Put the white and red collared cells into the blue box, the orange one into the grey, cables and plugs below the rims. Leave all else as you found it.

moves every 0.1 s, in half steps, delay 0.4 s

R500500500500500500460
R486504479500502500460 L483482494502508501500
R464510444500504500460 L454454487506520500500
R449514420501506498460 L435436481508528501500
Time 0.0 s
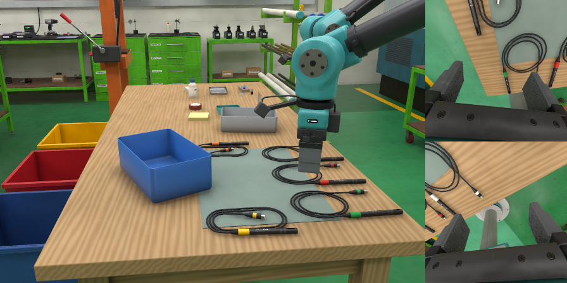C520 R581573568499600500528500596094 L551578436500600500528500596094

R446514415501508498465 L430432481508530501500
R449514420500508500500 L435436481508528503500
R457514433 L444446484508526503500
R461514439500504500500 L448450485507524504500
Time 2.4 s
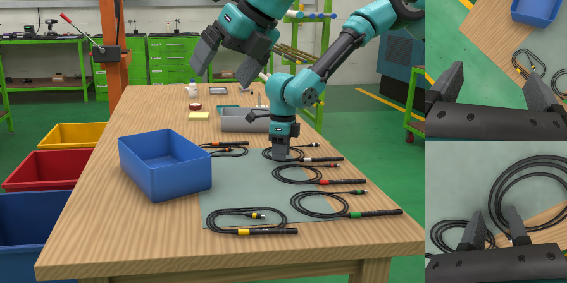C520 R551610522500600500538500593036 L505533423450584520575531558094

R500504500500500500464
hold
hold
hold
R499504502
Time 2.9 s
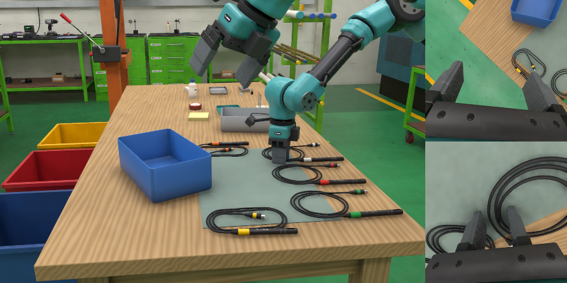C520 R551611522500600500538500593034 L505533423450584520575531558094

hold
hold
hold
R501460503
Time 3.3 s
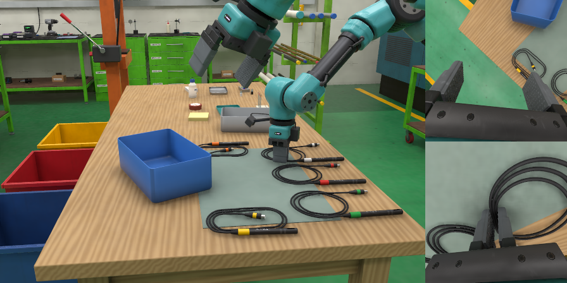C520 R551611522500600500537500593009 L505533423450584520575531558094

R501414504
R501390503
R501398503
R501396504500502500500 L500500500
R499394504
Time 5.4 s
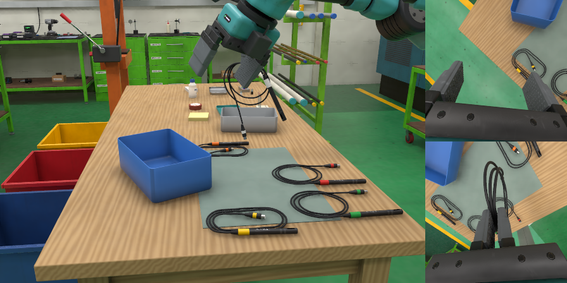C520 R521539517478597500540510591009 L505533423450584520575531558094

R408486474493500561500
R416484479494500557500
R426486482493500554500
R444490486494498544500
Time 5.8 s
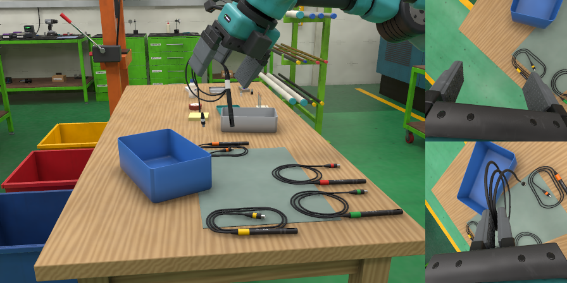C520 R499536511439579497533529590009 L505533423450584520575531558094

R461494489495498534500
R471500492497498528500
R477502492497498522500
R486504491498496514500
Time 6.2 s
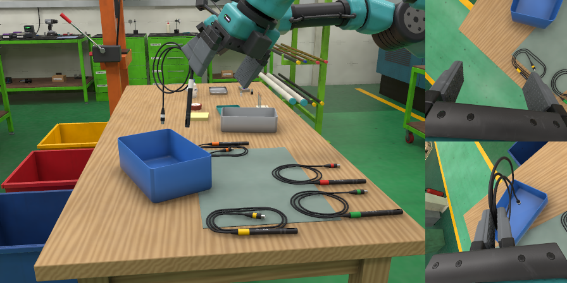C520 R483532507413549495519543588009 L505533423450584520575531558094

hold
hold
R499500497
hold
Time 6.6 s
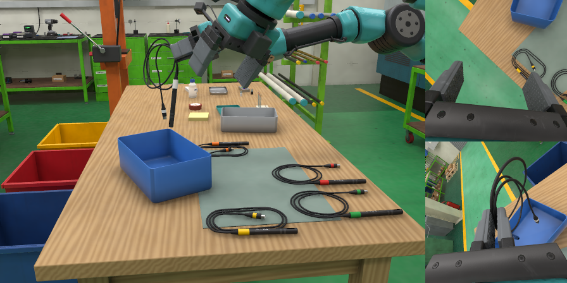C520 R477532506406533494511547588008 L505533423450584520575531558094

hold
hold
hold
hold
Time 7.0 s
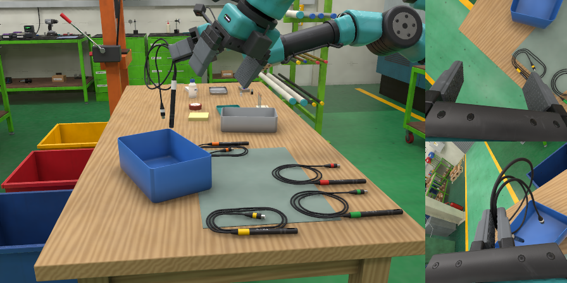C520 R477532505405531493509548588008 L505533423450584520575531558094

hold
hold
hold
hold
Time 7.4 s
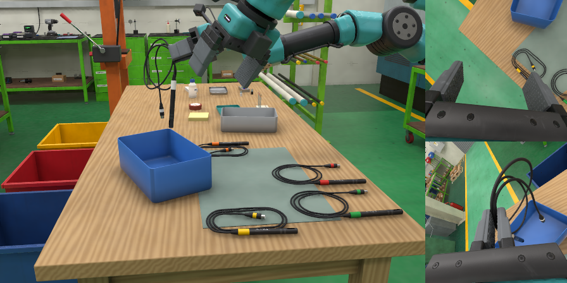C520 R477532505405531493509547588008 L505533423450584520575531558094

hold
R496540518525492496500
R491580533547486490500
R489596539554482488500
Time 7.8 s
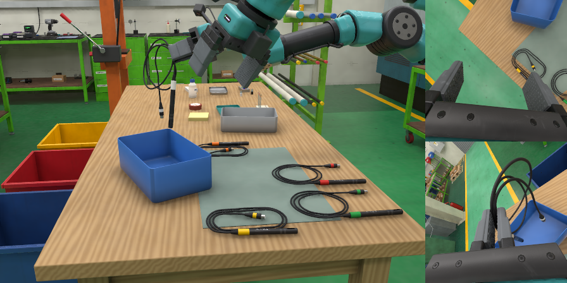C520 R477532505405531493509547588008 L505533423450584520575531558094

R494590532552482488500
R499592515542482487500
R504586493530484485500
R513570468510492482500
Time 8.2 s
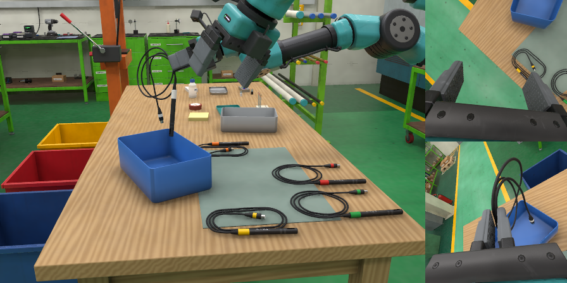C520 R476541509407536494505531595008 L505533423450584520575531558094

R519554443492498480500
R523540430482502479500
R524538426481504481500
R526534427491498482500
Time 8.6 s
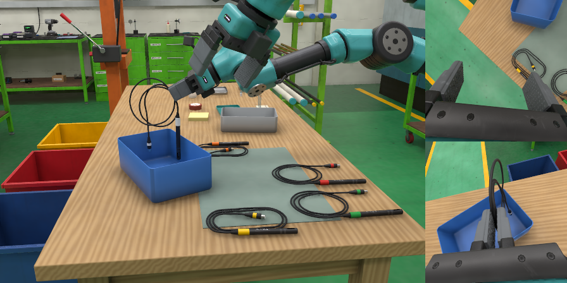C520 R475563511413548494493499600008 L505533423450584520575531558094

R526536435507486485500
R523534449524472491500
R518534464540462494500
R514530477547458499500
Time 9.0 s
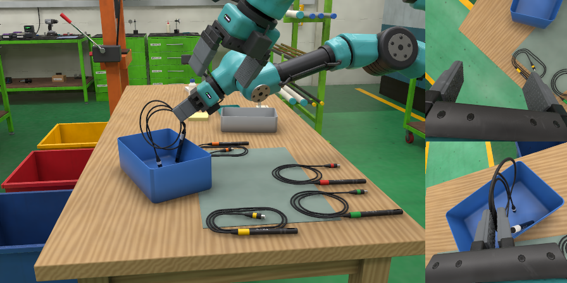C520 R480572496420559489495512599008 L505533423450584520575531558094

R511526487550454502500
R508524496552452502500
R508524496552452502500
R508524496552452500500
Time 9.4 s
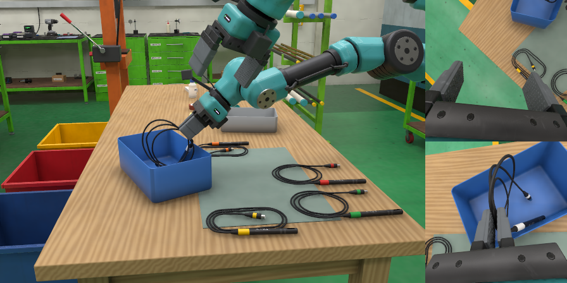C520 R485580485427567486473491596008 L505533423450584520575531558094

R507522498546456500500
R504514499527472501500
R502502501510490501500
R500500500
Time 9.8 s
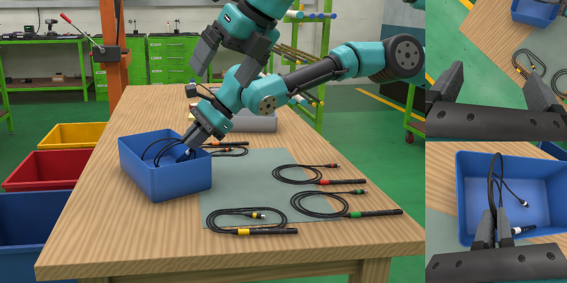C520 R486584484430571487446460574008 L505533423450584520575531558094

hold
hold
hold
hold
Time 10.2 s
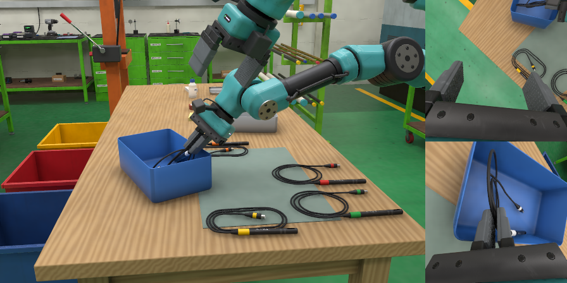C520 R487587484433573489433446550008 L505533423450584520575531558094

hold
hold
hold
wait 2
R491494508517482506500
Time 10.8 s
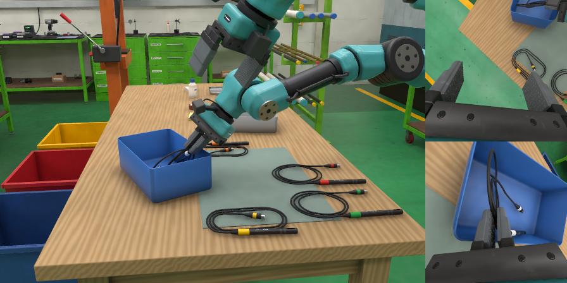C520 R487588484433573489433446550008 L505533423450584520575531558094

R484488518535464514500
R480490521544460519500
R482492517544466519516
R489496509527482513500
R497498503509494505500
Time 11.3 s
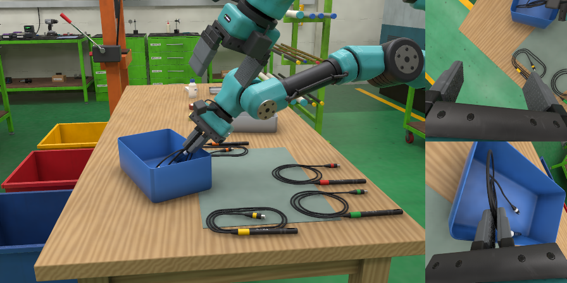C520 R486587485432572489430440539008 L505533423450584520575531558094

R500500500
R502494501497502497512
R522470505484516484500
R546446507472532470500
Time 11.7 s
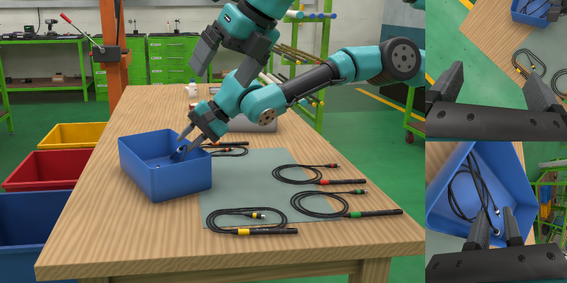C520 R483585488426567493433426508024 L505533423450584520575531558094

R560438503466540462500
R565448502467546460500
R565464500471550459500
R568478497474552458500
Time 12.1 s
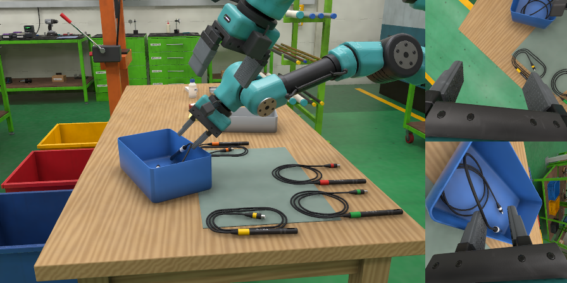C520 R488579489433574493427436524036 L505533423450584520575531558094

R570492498478554457500
R571498496485556457500
R571506494489558456500
R571510494493558458500
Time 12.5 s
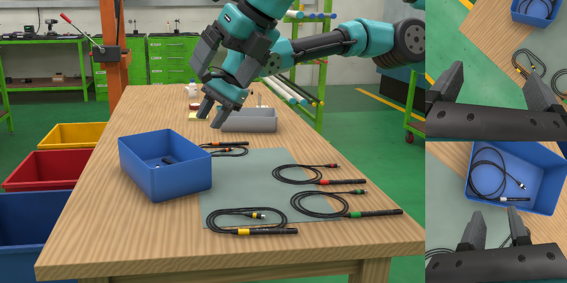C520 R502571489456589494429469563036 L505533423450584520575531558094

R571516494497560463500
R572518492499560470500
R574522493499560479500
R571524494499558489500
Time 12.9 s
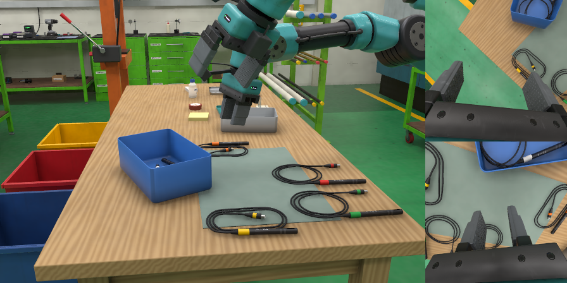C520 R515571488480598497452492587036 L505533423450584520575531558094

R573528495502558494500
R574536493501556498500
R565548494500546500500
R563558495500540500500
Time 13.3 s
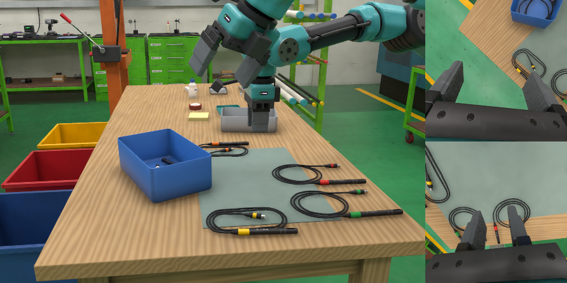C520 R533576486499600500500500600036 L505533423450584520575531558094

R549570497500524500500
R534574499
R517550499
R506518500
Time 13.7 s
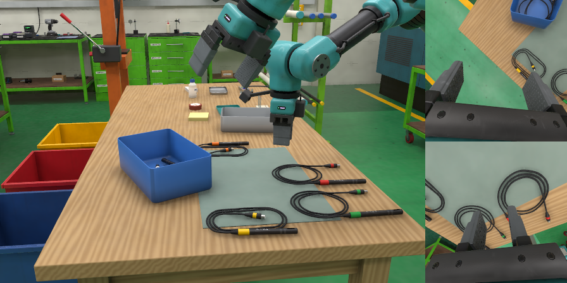C520 R546585485500600500533500595036 L505533423450584520575531558094

hold
hold
R500526500
R500552500
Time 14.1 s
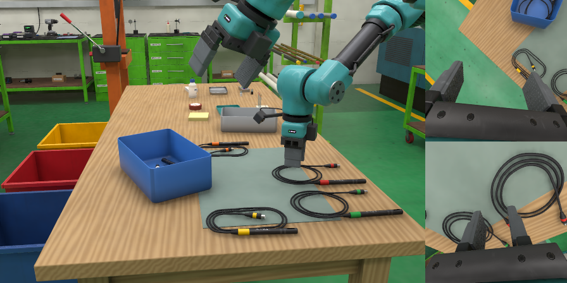C520 R552597484500600500539500592036 L505533423450584520575531558094

R500556500
R500544500
R499534502
R500526500
R500516500
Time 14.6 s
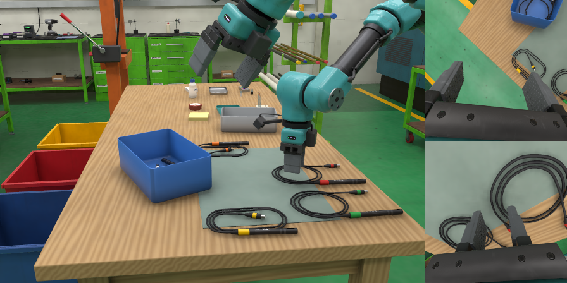C520 R552603484500600500539500592036 L505533423450584520575531558094

hold
R500504500501500498464
hold
R501504503
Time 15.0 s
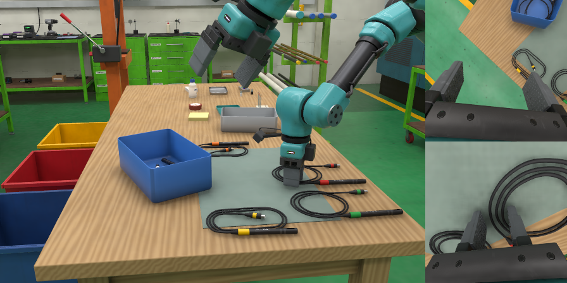C520 R552611484500600500539500592035 L505533423450584520575531558094

hold
L500500500
hold
hold
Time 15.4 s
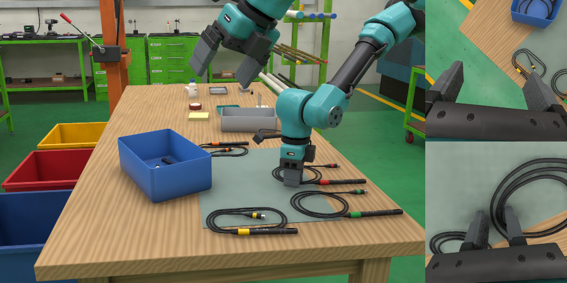C520 R552611484500600500539500592019 L505533423450584520575531558094

hold
R501460503
R501416504 L500500500
R501392503
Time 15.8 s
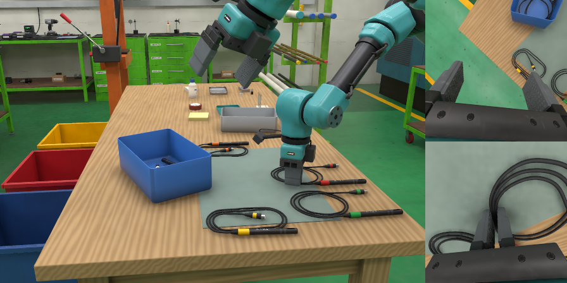C520 R552611484500600500539500592009 L505533423450584520575531558094

R501394504
R503396505500502500500
R499396508
R495398509
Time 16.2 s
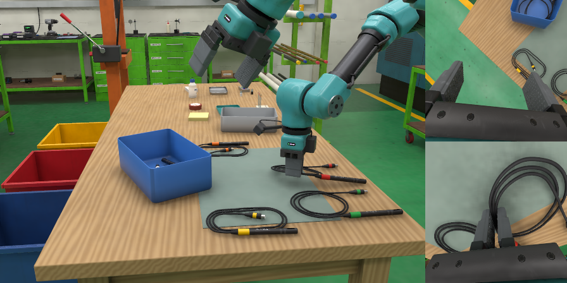C520 R552599485500600500539500592009 L505533423450584520575531558094

R490396511
R479402512500502500500
R470406513
R457416515
